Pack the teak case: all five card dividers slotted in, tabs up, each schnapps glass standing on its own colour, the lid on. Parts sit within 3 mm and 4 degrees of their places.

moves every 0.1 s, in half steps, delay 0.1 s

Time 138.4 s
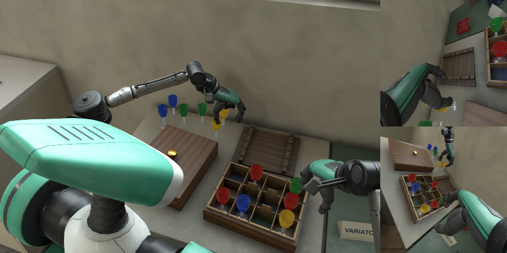C542 R566658366501600499481501598053t515513624i524580625m507581625r490541566l479539559e561652268 L523680468500600501402500480053t515487624i524419626m506419626r490460566l478461560e418646435

L465530555500496500500
L481534524
L494526502
L496514495
L498504494
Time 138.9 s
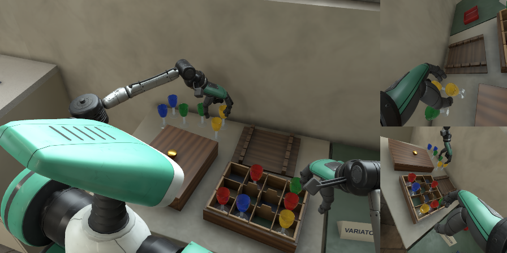C542 R566658366501600499481501598053t515513624i524580625m507581625r490541566l479539559e561652268 L516686480500600501403500477053t515487624i524419626m506419626r490460566l478461560e415649436

hold
hold
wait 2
L499498493
hold
hold
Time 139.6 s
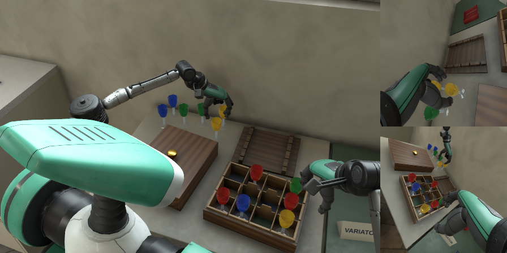C542 R566658366501600499481501598053t515513624i524580625m507581625r490541566l479539559e561652268 L516687480500600501403500477053t515487624i524419626m506419626r490460566l478461560e416649436

hold
L495516494
L495534491500500497500t500497500i499503500m500503500
L496544493t500495500i499505500m500506500
L496536495t500495500i500505500
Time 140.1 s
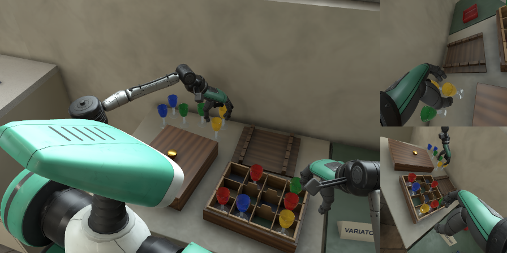C542 R566658366501600499481501598053t515513624i524580625m507581625r490541566l479539559e561652268 L516691480500600501403501477051t515486625i524421626m506420626r490460566l478461560e415651436

L496522495t500495500i500505500m500506500
L496508495t500496500i500506500m500506500
Lt500496500i500506500m500506500
Lt500496500i500506500m500506500
Lt500496500i500506500m500506500
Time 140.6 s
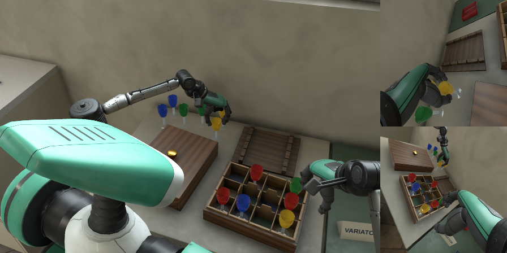C542 R566658366501600499481501598053t515513624i524580625m507581625r490541566l479539559e561652268 L516694480501600501403501477035t515480625i524429626m506430626r490460566l478461560e414653436

L496498495t499500500i500506500m500501500
L496478495i500506500m500500499
L496454493500498500500t500496499i500502499m500504498
L500426482t501489498i500502499m500506498r500500499l500500499e532470492
L501412466500496500500r500500497l501500497e528462493
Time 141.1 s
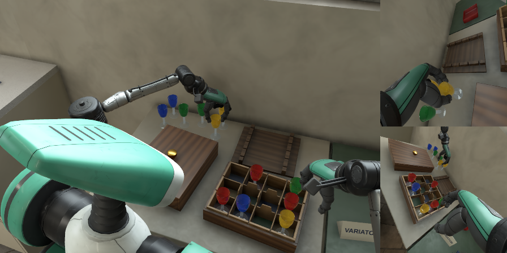C542 R566658366501600499481501598053t515513624i524580625m507581625r490541566l479539559e561652268 L516689479501600501403501476032t515481625i524435626m506432625r490460566l478461560e414652436

L503412443t501488498i499503499m500506499e516462492
L505430421500496500500i499504499r500500497
L507454404500496500500t501488498i499505499m500507498r500500497l501500498
L506478394498496501500t501487497m499508497l501500498
L507494388498496501500t501485497i499506498m499509497r500500497l500500498
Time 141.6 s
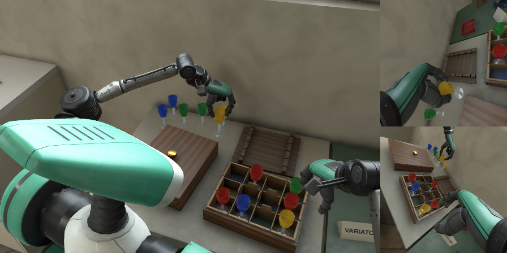C542 R566658366501600499481501598053t515513624i524580625m507581625r490541566l479539559e561652268 L518671462501600501404501473031t515479624i524434625m507432626r490460561l479461556e411642435

L508498387r500500497l500500498e513492497
L508502387500496500500l500500498e517488496
L508500390r500499498l500499498e525490495
L507502388498496501500e529492494
L508500390e535488492
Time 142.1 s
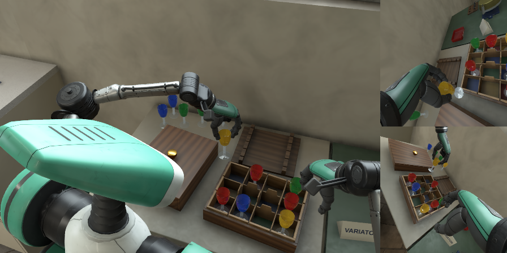C542 R566658366501600499481501598053t515513624i524580625m507581625r490541566l479539559e561652268 L520671435501600502405501470030t516479624i524435625m506432626r491460558l479460553e411637434

L508502390500498500500r499499499l500499499
L507504398500498500500
L504514427498498501500
L501522458r500499499l500499499
L499520483t500487497i499505499m500508497
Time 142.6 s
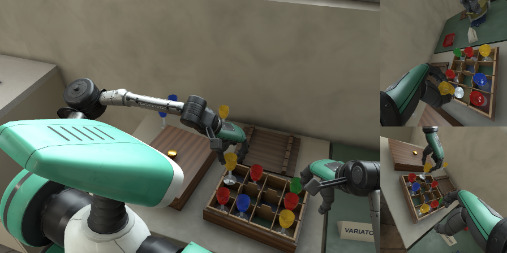C542 R566658366501600499481501598053t515513624i524580625m507581625r490541566l479539559e561652268 L523672412500600501406501467030t516479624i524435625m506432626r490459557l478459552e417633432

Lt500490498i500504499m500507497r500499499
Lr500499499
Lm500506498
Lt500489498
hold
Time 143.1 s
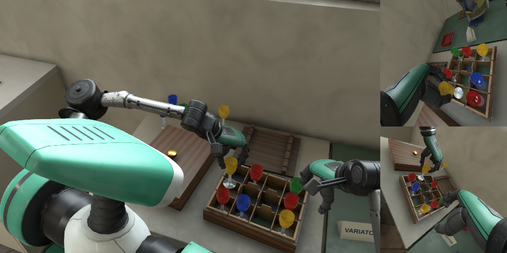C542 R566658366501600499481501598053t515513624i524580625m507581625r490541566l479539559e561652268 L523674411500600501405501467031t515479624i524435625m506432625r490457556l478458551e418634432

L500504497502498499500
L502522496504498499500
L505544493508500501500
L503566495508502501500
L499574496e514532504
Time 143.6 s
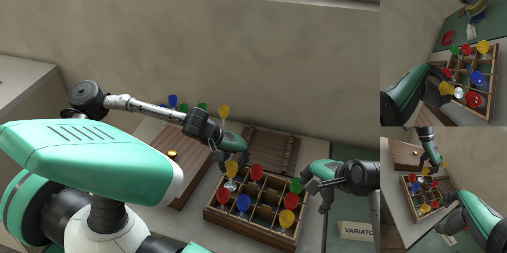C542 R566658366501600499481501598053t515513624i524580625m507581625r490541566l479539559e561652268 L523680411500600505406502467031t515479624i524435625m506432625r490457556l478458551e419635432

L497562497
L497538497
L497520497
L497512497
L499508498
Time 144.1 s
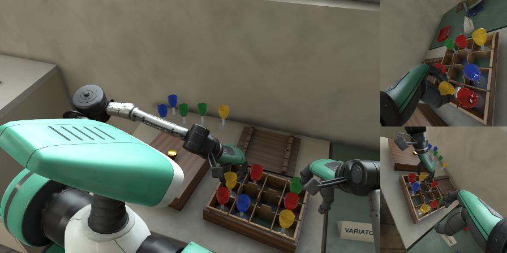C542 R566658366501600499481501598053t515513624i524580625m507581625r490541566l479539559e561652268 L524691411500600506405502467031t515479624i524435625m506432625r490457556l478458551e420640433

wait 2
Lt500492499i499502500m500505499
Lt500497500i500501500m500502500
Lt500501500i500499500m500499500
Lt500501500m500499500
Lt500502500i500498500m500498500
L497500497t500502500i500497500m500497500
L497480497t500505500i500492500m500493500r500501502l500501501
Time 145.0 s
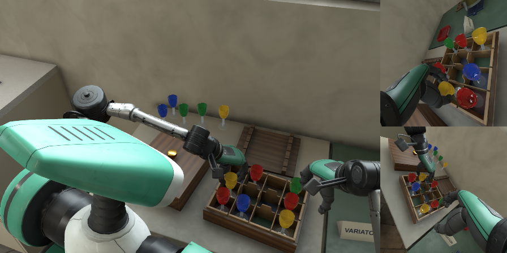C542 R566658366501600499481501598053t515513624i524580625m507581625r490541566l479539559e561652268 L524692411500600506405502467036t515482625i524432625m506430626r490457556l478458551e420640433

L498460504500498500500t500508500i500488500m500489500r500503503l500500503
R499500496 L499454534503496497500t500505500i500489500r500500505l500501504
L499462565505496496500m500495499r500501504l501503504
L500478591503494495500r500500507l501502505e477506506
L499492599503494495500r500501505l500500503
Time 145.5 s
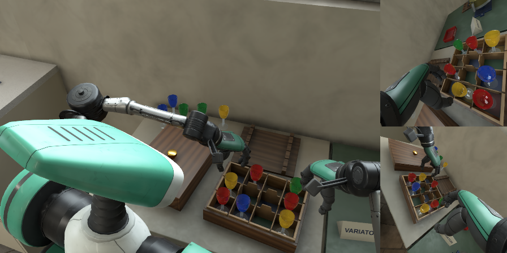C542 R566658366501600499481501598053t515513624i524580625m507581625r490541566l479539559e561652268 L524683420502600508406505465053t515488625i524420625m506419625r490459561l478460555e418638433

L498500605505494496500r500500504l500500503
L498502605505494496500
L498500605505494496500
L497502603505494493500e505520503
L498502602505494493500
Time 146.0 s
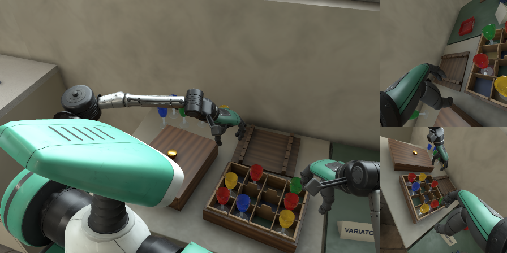C542 R566658366501600499481501598053t515513624i524580625m507581625r490541566l479539559e561652268 L524683447504599511408508461053t515488625i524419625m506419625r490460566l478461559e412641435

L498502602506494495500
L500500604506494495500
L498500602505494493500
L498500602505496493500
L497502601506496495500e552520494
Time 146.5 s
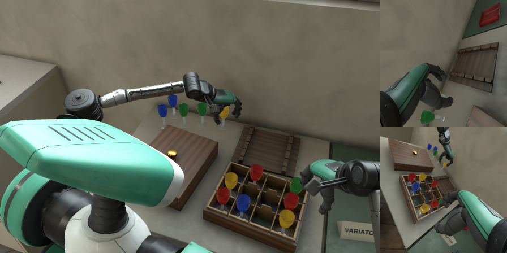C542 R566658366501600499481501598053t515513624i524580625m507581625r490541566l479539559e561652268 L524683477509598515411515457053t515488625i524419625m506419625r490460566l478461559e414645435

L497500598505494496500e560518487
L497500588505494496500e568520485
L497508562505496496500
L495514535
L496510511
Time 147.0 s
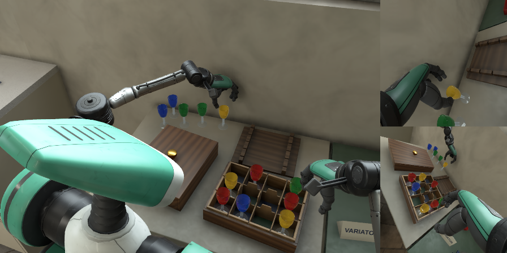C542 R566658366501600499481501598053t515513624i524580625m507581625r490541566l479539559e561652268 L524684497511598518413518454053t515488625i524419625m506419625r490460566l478461559e421648434

L497504500
hold
hold
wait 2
L492512491
L491528486
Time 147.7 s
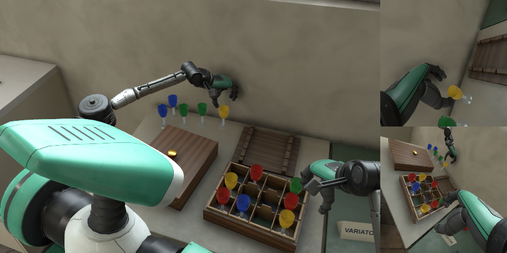C542 R566658366501600499481501598053t515513624i524580625m507581625r490541566l479539559e561652268 L524685498511598518413518454053t515488625i524419625m506419625r490460566l478461559e422648434

L493540488
L495542491t500497500i500503500m500502500
L495538494t500495500i500505500m500505500
L495532494
L495518494t500495500i500505500m500504500
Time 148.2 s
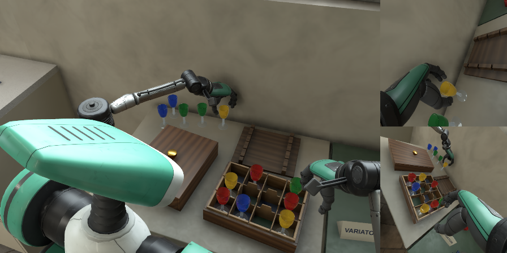C542 R566658366501600499481501598053t515513624i524580625m507581625r490541566l479539559e561652268 L524694497511598518413518454049t515486625i524422625m506421625r490460566l478461559e420652435

Lt500496500i500505500m500504500
Lt499496500i500505500m500504500
Lt499496500i500505500m500504500
Lt500496500i500505500m500504500
L495496494t500495500i500505500m500504500
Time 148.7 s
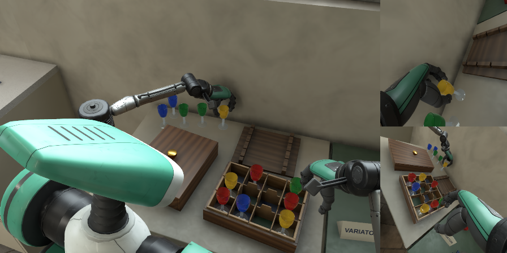C542 R566658366501600499481501598053t515513624i524580625m507581625r490541566l479539559e561652268 L524696498511598519413518454036t515480625i524429625m506428625r490460566l478461559e420653435

L495478494t500500499i500505500m500499500
L495454491t500496499i499501500m500501500
L497424487t501491498i499502499m500503499r500500499l501500499e532474489
L499406480502502499500t501486498i499504499m500505499r500500497l501500497e532466489
R497500497 L508400465502504499500t501490499i499504499m500504499e537464488
